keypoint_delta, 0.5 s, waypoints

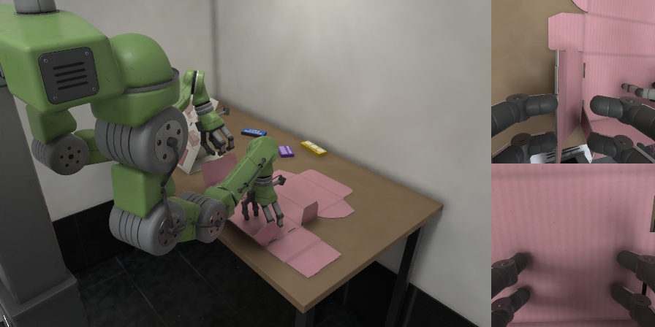R 52 745 962, 2 100 1, 64 0 -77, 80, tips 18 -48 147, 18 48 146, -18 44 146, -18 -51 145. L -80 605 1158, 33 93 -16, 60 -34 -72, 25, tips 18 21 131, 18 -20 131, -18 -21 131, -18 20 131. Base. Camera 1541, 0 49 87, 100 0 0

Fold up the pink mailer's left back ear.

R499516495494500501500500494t500500500i500500501m500510501r500506502 L591506555482515515474506524t500500500i500500500m500500500r500500500 B500500500
